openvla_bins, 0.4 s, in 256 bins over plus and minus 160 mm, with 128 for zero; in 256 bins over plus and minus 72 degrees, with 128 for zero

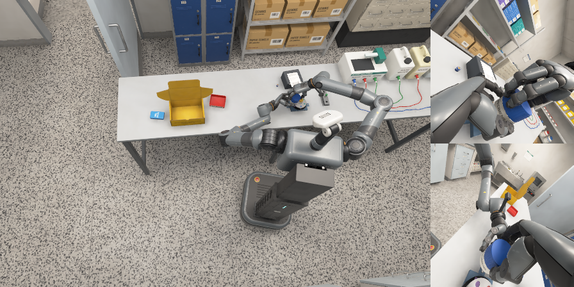R 530 -303 1839, -3 38 93, -100 -3 -2, 52, tips 17 12 124, 27 80 125, 6 79 125, -13 40 67. L 521 -286 1877, 99 16 0, -14 84 -52, 31, tips 16 -15 124, 27 -79 125, 6 -45 63, -14 -43 56. Base. Camera 2639, 3 -38 -93

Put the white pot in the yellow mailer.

128 128 128 128 128 128 90 131 156 118 127 118 125 128 119 124 128 128 126 128 128 128 128 128 128 41 128 128 128 128 128 128 128 128 128 128 128 128 128 128 128
